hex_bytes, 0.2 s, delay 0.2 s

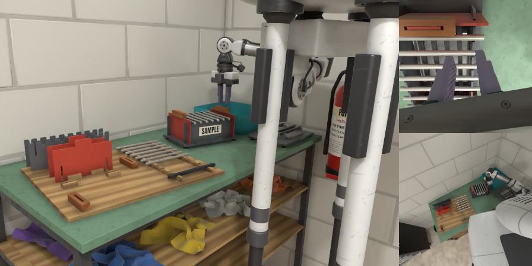R 107 242 1429, 1 100 0, 72 0 -69, 26. Base. Camera 413, 1 26 97, 100 -2 0

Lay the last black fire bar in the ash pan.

54779D7FF7EA805824C2A800800800
